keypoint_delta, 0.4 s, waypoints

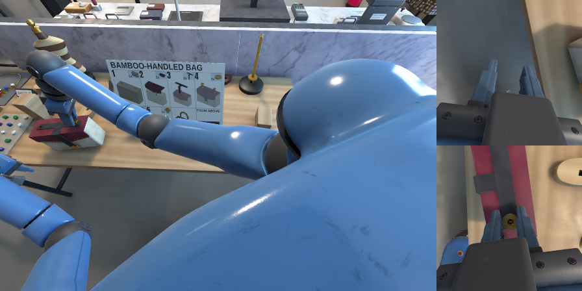R -541 463 368, -44 90 -6, -14 -1 99, 23. L -687 536 182, -30 93 21, 47 -5 88, 36. Base. Head -39 61. Camera 1459, 0 87 49, 100 0 0

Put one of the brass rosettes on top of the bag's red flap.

R501507500496499523502499478 B500500500
